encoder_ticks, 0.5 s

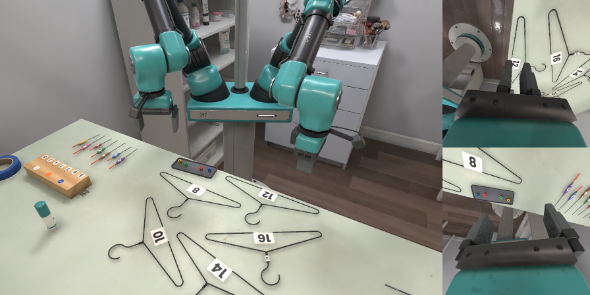R joints -10 28 111 -27 48 29, 577 -237 983, 0 0 -100, 0 -100 0, 94. L joints -12 45 87 -24 55 89, 699 177 948, 0 -1 -100, 89 -47 0, 18. Camera 1274 3 1409, -81 -6 -58, -6 100 -2
1939,2367,3312,1738,2591,2382,94,1916,2556,3040,1777,2672,3059,18

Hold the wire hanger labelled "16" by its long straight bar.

1939,2367,3312,1738,2591,2381,94,1918,2737,2803,1787,2715,3364,18
